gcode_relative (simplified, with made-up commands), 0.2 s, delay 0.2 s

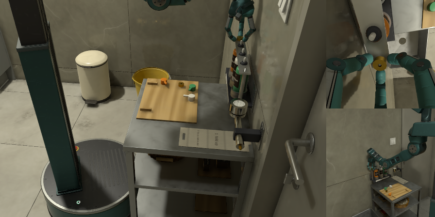R 661 -177 234, 10 -1 -100, -46 89 -5, 27, tips 0 -24 152, 19 11 153, -17 10 152. Base. Camera 53 -1251 773, 21 77 -60, 97 -26 1

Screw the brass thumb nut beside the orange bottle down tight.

G91 G1 X0.0 Y0.0 Z0.0 A0.0 B0.0 C0.0 S20.0
M100 (thumb) 0.0 2.8 -0.7
M100 (index) -3.3 -2.6 -1.7
M100 (middle) 1.4 -0.8 -2.5
